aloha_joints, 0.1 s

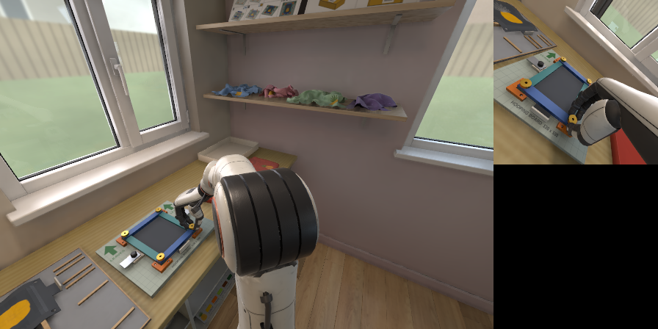R joints 26 3 117 30 48 -90, 564 -119 865, 0 -1 -100, 92 39 0, 16, tips 22 47 176, 33 86 177, 9 84 177, -14 61 79, -31 60 72. Torso joints 359. Base. Camera 8 94 1452, 64 -59 -49, -68 -73 0
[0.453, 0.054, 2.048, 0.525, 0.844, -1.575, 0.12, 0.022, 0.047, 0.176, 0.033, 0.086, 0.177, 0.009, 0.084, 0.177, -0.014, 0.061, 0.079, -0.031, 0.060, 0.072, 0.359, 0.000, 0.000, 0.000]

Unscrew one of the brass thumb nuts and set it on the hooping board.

[0.488, 0.163, 1.915, 0.446, 1.129, -1.936, 0.01, 0.021, 0.061, 0.172, 0.032, 0.078, 0.175, 0.009, 0.077, 0.174, -0.014, 0.062, 0.079, -0.031, 0.060, 0.072, 0.359, 0.000, 0.000, 0.000]
